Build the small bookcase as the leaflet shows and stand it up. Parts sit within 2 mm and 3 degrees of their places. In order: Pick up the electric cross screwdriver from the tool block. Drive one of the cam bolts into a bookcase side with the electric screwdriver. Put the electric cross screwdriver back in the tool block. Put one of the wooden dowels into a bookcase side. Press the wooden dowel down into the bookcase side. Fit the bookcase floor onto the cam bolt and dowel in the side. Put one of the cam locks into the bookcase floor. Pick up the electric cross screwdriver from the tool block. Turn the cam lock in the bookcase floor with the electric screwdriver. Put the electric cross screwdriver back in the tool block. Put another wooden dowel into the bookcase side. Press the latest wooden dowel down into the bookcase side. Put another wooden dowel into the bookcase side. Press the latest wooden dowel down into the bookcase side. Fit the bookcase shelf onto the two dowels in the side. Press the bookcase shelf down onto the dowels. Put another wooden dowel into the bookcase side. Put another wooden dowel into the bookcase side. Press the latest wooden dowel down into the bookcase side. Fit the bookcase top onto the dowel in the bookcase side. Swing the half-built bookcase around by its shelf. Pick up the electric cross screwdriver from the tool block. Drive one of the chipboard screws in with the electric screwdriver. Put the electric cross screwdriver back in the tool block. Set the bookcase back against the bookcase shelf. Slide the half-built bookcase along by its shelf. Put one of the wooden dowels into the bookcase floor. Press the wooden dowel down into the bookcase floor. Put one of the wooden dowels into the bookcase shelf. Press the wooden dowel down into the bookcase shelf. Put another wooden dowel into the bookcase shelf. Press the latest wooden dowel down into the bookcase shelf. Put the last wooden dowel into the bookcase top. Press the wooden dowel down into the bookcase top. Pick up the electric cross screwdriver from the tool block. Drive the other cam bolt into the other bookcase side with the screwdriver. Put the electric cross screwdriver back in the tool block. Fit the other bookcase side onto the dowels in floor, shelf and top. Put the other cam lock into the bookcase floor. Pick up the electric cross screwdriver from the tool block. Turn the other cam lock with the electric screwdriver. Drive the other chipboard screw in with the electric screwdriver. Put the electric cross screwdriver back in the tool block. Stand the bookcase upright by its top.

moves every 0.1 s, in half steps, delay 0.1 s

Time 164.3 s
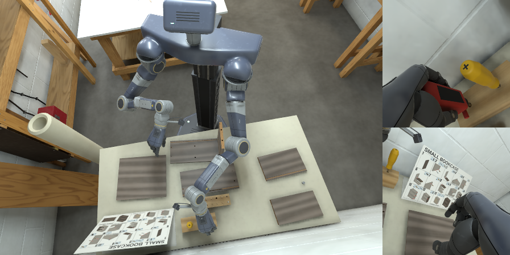C566 R444744326490596473466471411033t516514625i515579625m507544574r490540566l478540559e395736394 L500770239518598502485500599035t515480624i520430625m503430625r487438621l472434609e541724323

hold
L501496504500500500500t502462487i499527490m501517493r501503499
Lt500486498i499509498m501506498r501501500
Lt500501500i500499500m500499500r500499500l500499500
L500496502t500502500i501498500m499498500r501498500l500497500
Lt500503500i500497500m499498500r501497500l500496500
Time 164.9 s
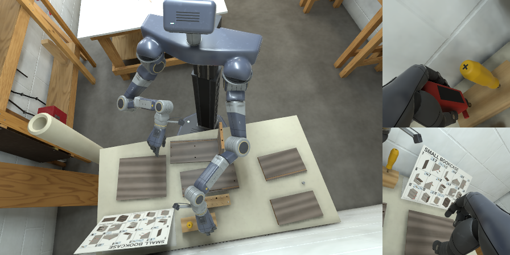C566 R444743326490596473466471411033t516514625i515579625m507544574r490540566l478540559e395736394 L500770239518598502485501599040t514482624i520427626m504427626r486436622l472433609e541724323

Lt500504500i500497500m500497500r500496500l500495500
Lt501511499i500489499m500489499r500481499l500486500
Lt501513500i501488500m501483499r500479499l500484501
Lt500507500i501492500m500489499r501482499l501488500
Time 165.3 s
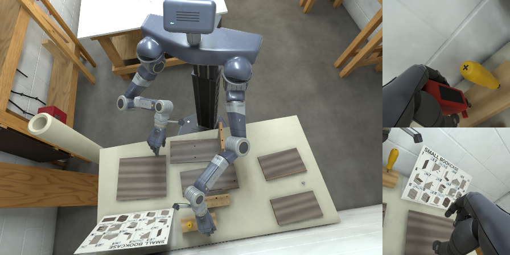C566 R444743326490596473466471411033t516514625i515579625m507544574r490540566l478540559e395736394 L500770239518598502485500599060t515492624i520418625m504416625r487420621l472419610e541724323

Lt500501501m500498500r501493500
Lm500503500r501499500l500497499
L501498504t500498500l500497500
L501496504r500501500
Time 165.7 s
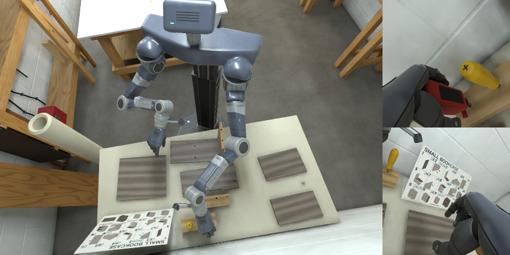C566 R444744326490596473466471411033t516514625i515579625m507544574r490540566l478540559e395736394 L500770239518598502485500599063t515493625i521415626m504414625r488413621l472413609e541724323

Lm500501500
L500494502
L500474502
L500448502
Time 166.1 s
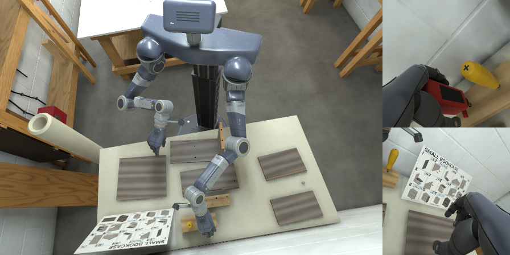C566 R444744326490596473466471411033t516514625i515579625m507544574r490540566l478540559e395736394 L500768239518598502485500599062t515492624i521415626m504415625r488414621l473412609e541723322

L502426502
L503412504
L504408512
L507410521e514468486
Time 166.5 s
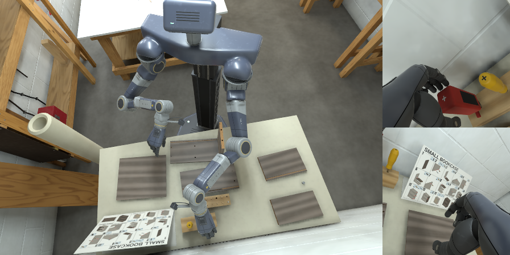C566 R444744326490596473466471411033t516514625i515579625m507544574r490540566l478540559e395736394 L500750240518598502485501599062t515492624i521415626m504415625r488414621l473412609e542718320

L513418539
L521426554
L522432562
L522438560
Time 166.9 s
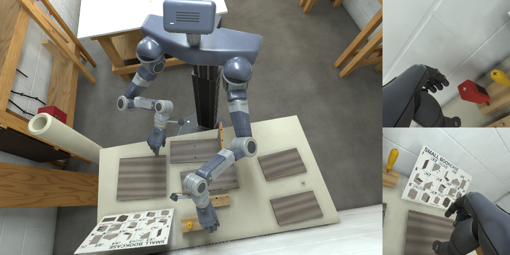C566 R444743326490596473466471411033t516514625i515579625m507544574r490540566l478540559e395736394 L504733250518598502485501599062t515492624i521415626m504415625r488414621l473412609e549715319

L519450550
L513462539
L507480521
L503492508
